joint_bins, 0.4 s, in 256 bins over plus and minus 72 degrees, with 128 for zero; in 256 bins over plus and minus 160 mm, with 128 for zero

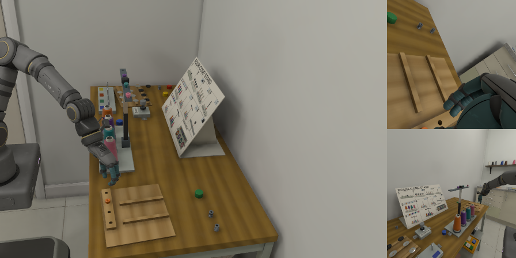R joints -63 33 -98 121 28 30 11, 426 -194 99, 1 -2 -100, 55 -83 2, 26, tips 12 20 105, 17 58 105, 4 59 106. Torso joints 383. Base. Camera 414 -1036 780, 25 82 -51, 97 -24 10

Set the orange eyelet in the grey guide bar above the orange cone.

137 129 138 131 131 121 130 83 128 128 128 128 128 128 128 128 128 128 128 128 128
